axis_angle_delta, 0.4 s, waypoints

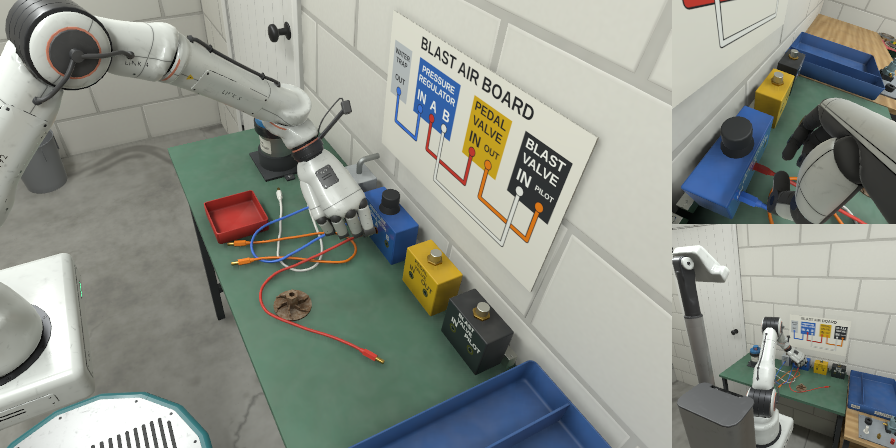R 749 49 80, 35 6 -94, 0 -100 -7, 8, tips 24 46 155, 25 88 157, 9 62 105, -14 57 93, -30 55 84. Base. Camera 353 -635 796, 33 66 -67, 90 -44 1

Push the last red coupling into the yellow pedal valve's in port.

position: -1.4 -1.1 1.3; rotation: 0.01 -0.03 -1.00 2.3; gripper: 1.0; thumb: 0.1 -0.2 0.0; index: 0.0 0.0 0.0; middle: 0.0 0.0 0.0; ring: 0.0 0.0 -0.1; little: 0.0 0.0 0.0
base: 0.0 0.0 0.0
